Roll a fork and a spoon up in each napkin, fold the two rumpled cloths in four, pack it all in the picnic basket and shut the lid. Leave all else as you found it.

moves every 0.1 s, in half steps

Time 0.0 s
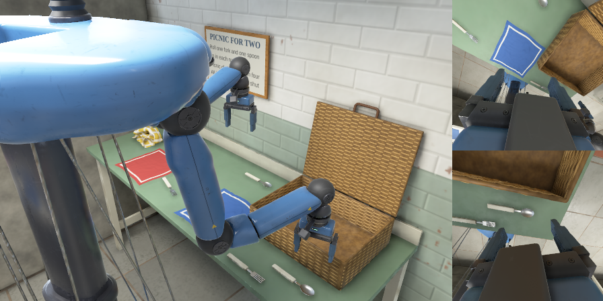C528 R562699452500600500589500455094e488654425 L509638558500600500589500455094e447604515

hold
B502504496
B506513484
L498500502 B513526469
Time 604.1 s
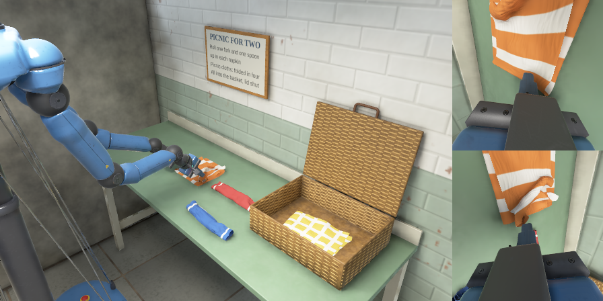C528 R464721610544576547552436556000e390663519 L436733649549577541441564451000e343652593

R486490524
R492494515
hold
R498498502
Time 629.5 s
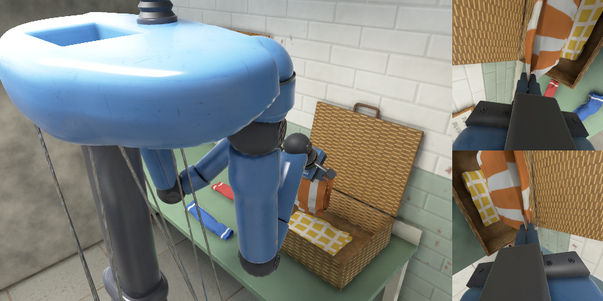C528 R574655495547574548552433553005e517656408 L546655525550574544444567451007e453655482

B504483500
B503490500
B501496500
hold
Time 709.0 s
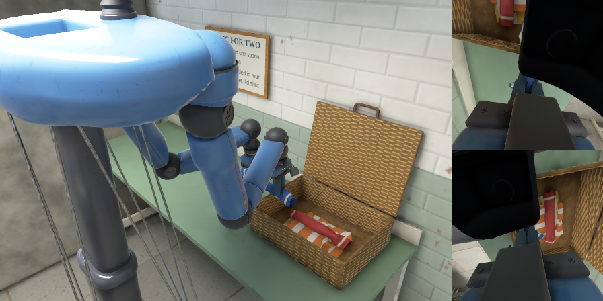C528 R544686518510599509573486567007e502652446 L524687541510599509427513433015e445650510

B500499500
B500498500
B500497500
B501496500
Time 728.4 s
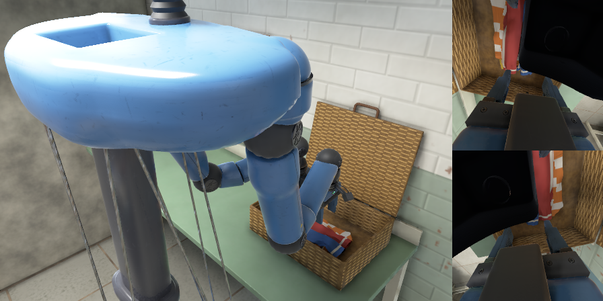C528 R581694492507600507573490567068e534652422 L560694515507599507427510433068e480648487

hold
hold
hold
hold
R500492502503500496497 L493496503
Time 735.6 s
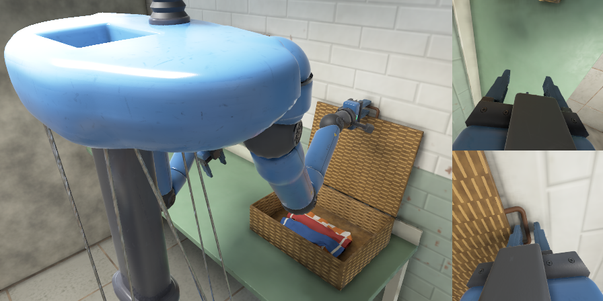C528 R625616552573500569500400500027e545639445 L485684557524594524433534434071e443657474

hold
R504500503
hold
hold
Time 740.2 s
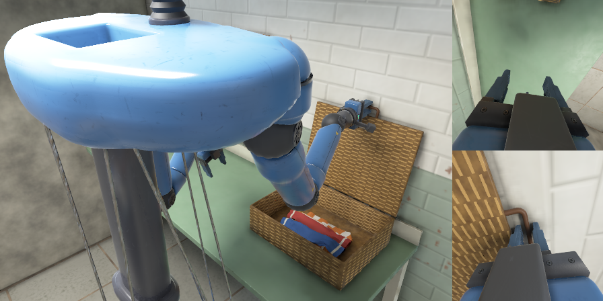C528 R627617554573500569500400500021e547637447 L485683557524594524433534434071e443657474

hold
R502500500500500500497
hold
R500500500500500500497
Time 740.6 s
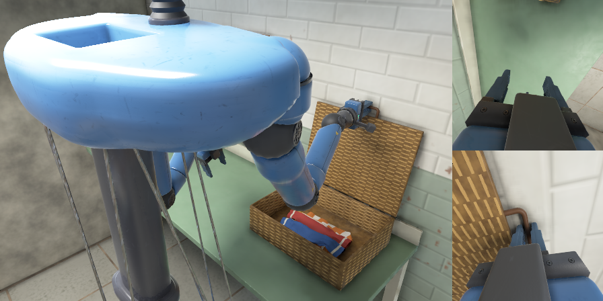C528 R627617554573500568500400500018e547637447 L485683557524594524433534434071e443657474

hold
hold
R500500500500500500497
hold
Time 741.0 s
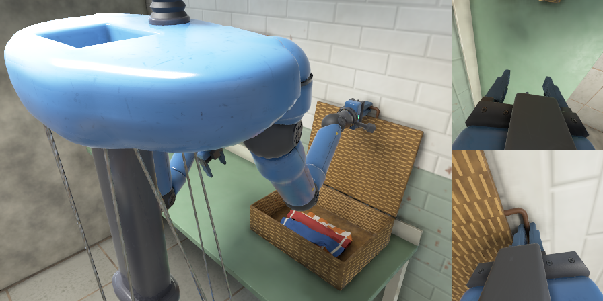C528 R627617554573500568500400500012e546637447 L485684557524594524433534434071e443657474

R500500500500500500497
hold
hold
hold
R496498497500498498497
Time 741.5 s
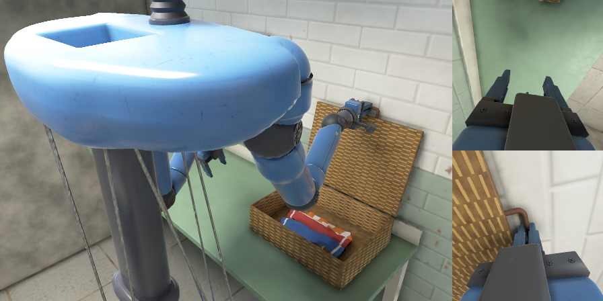C528 R627617554573500569500400499010e546637447 L485684557524594524433534434071e443657474

R493496493
R486496488501500496500
R480494483503500494500
R479494481503500494500
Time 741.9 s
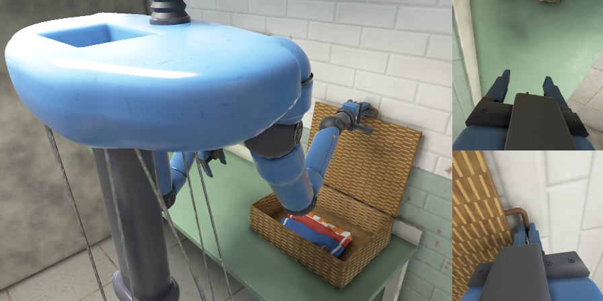C528 R624616552572496569498400497010e545639444 L485684557524594524433534434071e443657474

R481494481503500494500
R480494483503500494500
R480496483503500494500
R480496483503500494500
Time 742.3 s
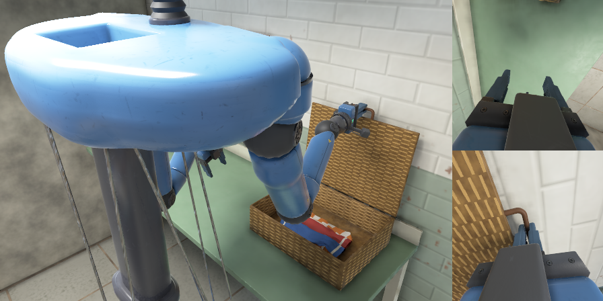C528 R620615548572492569495400494010e542643440 L485684557524594524433534434071e443657474

R481496481503500494500
R481496481
R481496481501500496500
R481498481
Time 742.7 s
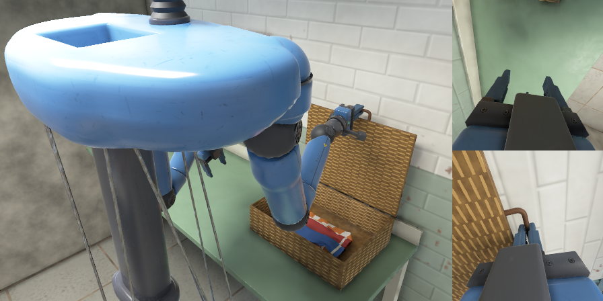C528 R615615544572488569492401492010e539646436 L485684557524594524433534434071e443657474

R481498481501502496500
R481498481
R481498481500500498500
R481498481
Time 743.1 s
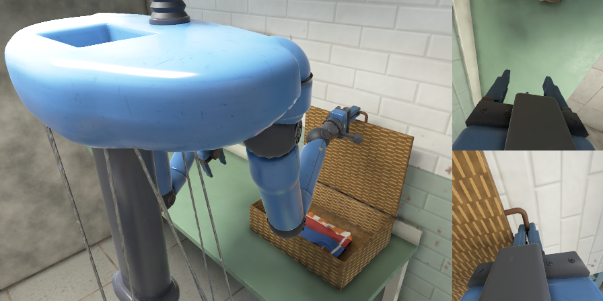C528 R611615540572487568491401490010e536648432 L485684558524594524433534434071e443657474

R483498481
R486498484
R490498488
R495498493
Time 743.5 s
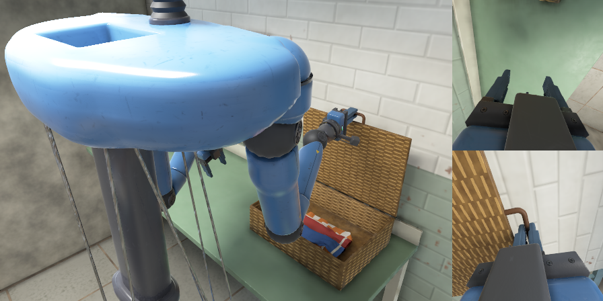C528 R608615538572487569491401490010e534650429 L485684557524594524433534434071e443657474

hold
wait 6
R495498493498502500500
R490500488496502501500
R484500484493502503500
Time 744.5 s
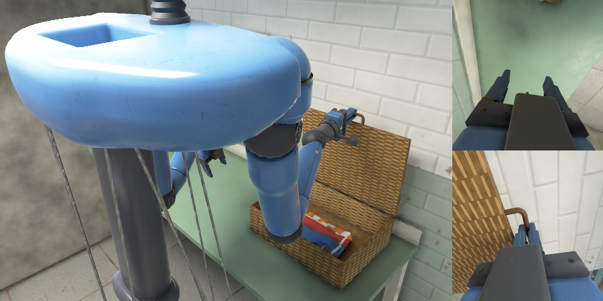C528 R607615537572488568492401491010e533650428 L485684558524594524433534434071e443657474

R481502479491502505500
R479502479491502507500
R479504479489502508500
R477504478489502508500
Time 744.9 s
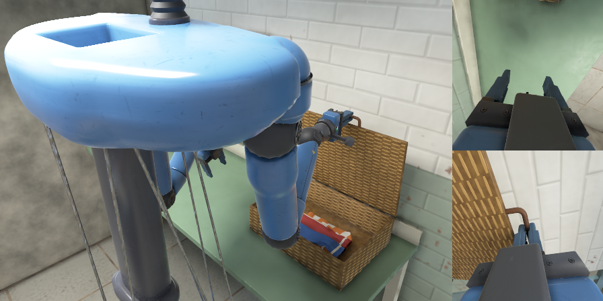C528 R603617533573497569498400498010e531651425 L485684557524594524433534434071e443657474

R477502478489502506500
R479504479489502506500
R479504479489502506500
R477504476489500506500
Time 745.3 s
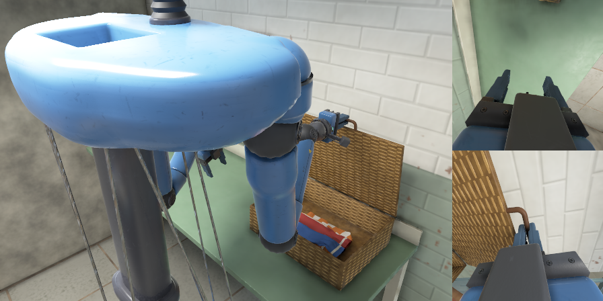C528 R599618529573506568505400504010e529652423 L485684557524594524433534434071e443657474

R477506476489500506500
R479506479489502506500
R479506479489502506500
R477508476489502506500
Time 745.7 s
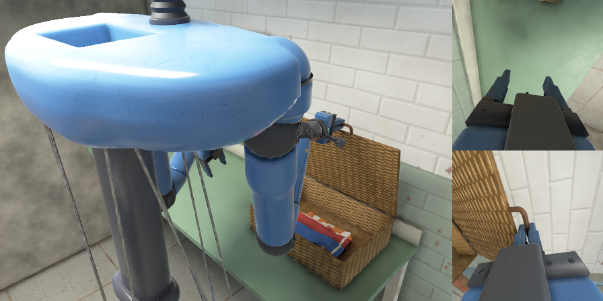C528 R594620525572516567513401511010e528653421 L485684557524594524433534434071e443657474

R479508479489500506500
R482506483491500505500
R488504486494502501500
R493500491494500499500
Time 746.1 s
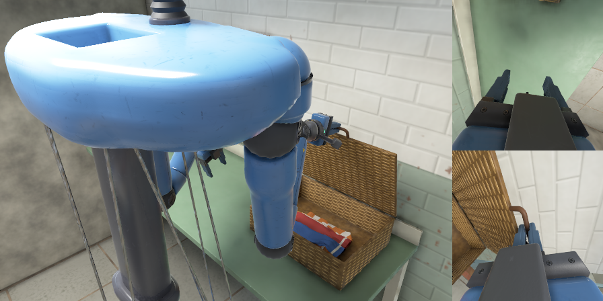C528 R590622521571524566518403516010e526654420 L485684557524594524433534434071e443657474

R499498496
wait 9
R500500498498500498507
hold
hold
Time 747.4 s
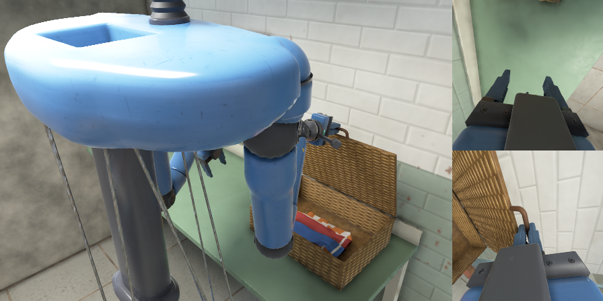C528 R589622520571525566519403517010e526653420 L485684557524594524433534434071e443657474

hold
hold
hold
hold
hold
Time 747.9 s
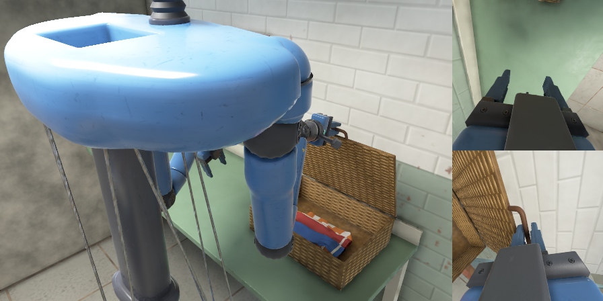C528 R589622520571525566518403518017e526653420 L485684557524594524433534434071e443657474

R493504495
R485510490498502500500
R478518483498502502500
R475522478
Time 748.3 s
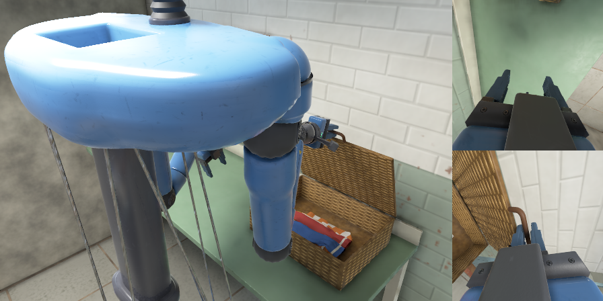C528 R586625518571526565519404519017e525654417 L485684557524594524433534434071e443657474

R471524476
R470524473500502500500
R472524474500502502500
R471524476
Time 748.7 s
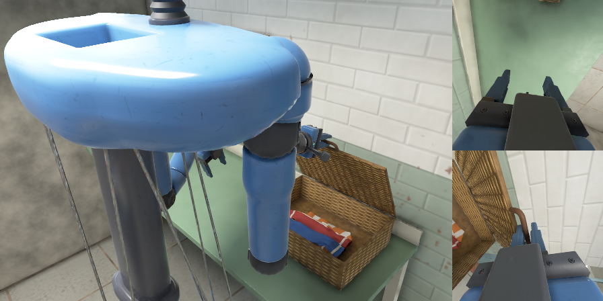C528 R581630513572527564520404518017e521656408 L485684557524594524433534434071e443657474

R471526476498500502500
R471526476
R473526476
R475528476
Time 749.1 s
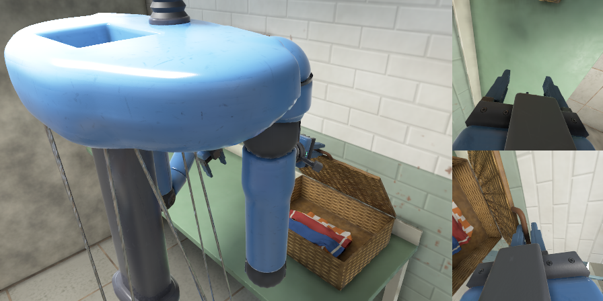C528 R574635508571528564521404519017e519657399 L485684557524594524433534434071e443657474

R475530476498500502500
R475530476
R475530478
R475532480500500502500
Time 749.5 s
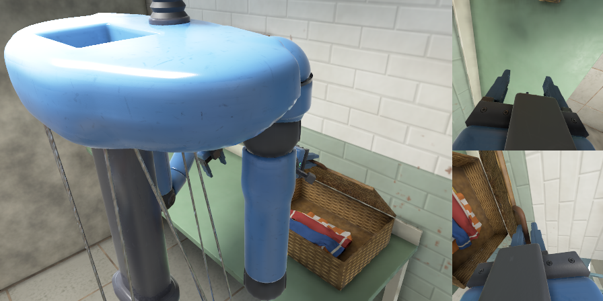C528 R569642502571529564521404520017e518656391 L485684557524594524433534434071e443657474

R477532480
R477534478
R477536480498500502500
R481534481
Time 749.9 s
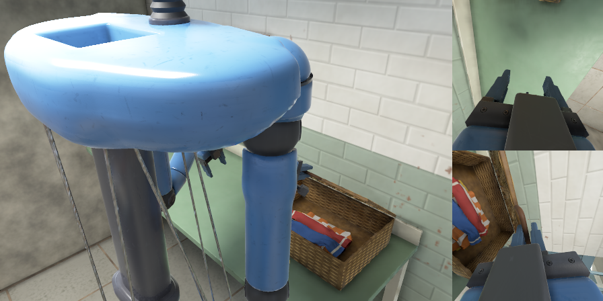C528 R563651497571531564523405521017e518655383 L485684557524594524433534434071e443657474

R484526486
R489518490
R495510495
hold
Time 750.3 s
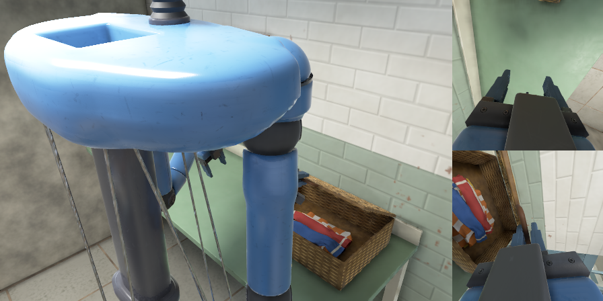C528 R560655495571531563523405521017e519655379 L485684557524594524433534434071e443657474

hold
hold
R496508497
R491518493
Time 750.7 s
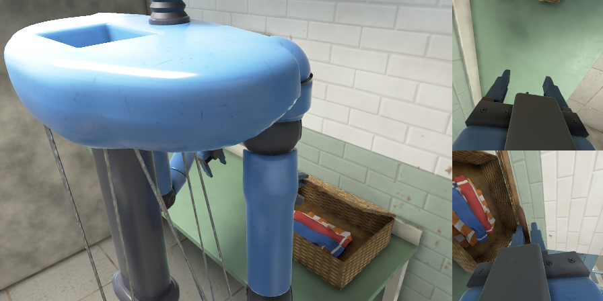C528 R560656495571531563523405521017e519655379 L485684557524594524433534434071e443657474

R484530486498498502500
R481540481
R481544481500500502500
R482544483500500502500
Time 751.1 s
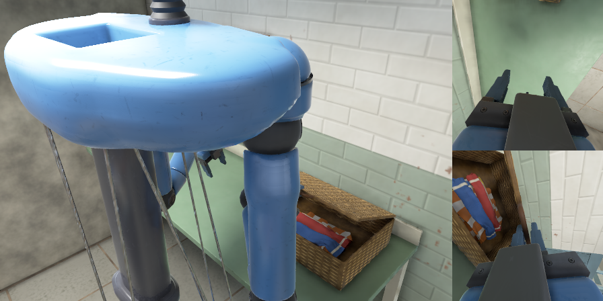C528 R556665491570533564524405522017e520653374 L485684557524594524433534434071e443657474

R484544486
R484546486498500502500
R484548487
R486548488
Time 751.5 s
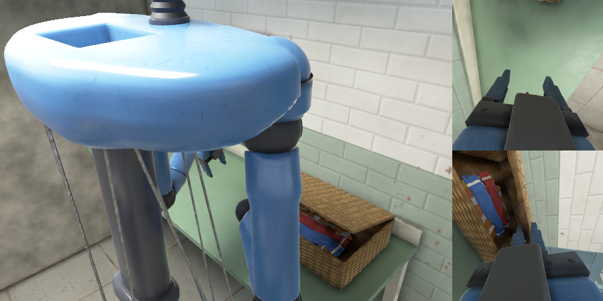C528 R552676488570534563525406523017e522653371 L485684557524594524433534434071e443657474

R488548488500500502500
R487546490
R489544490498498502500
R493540493
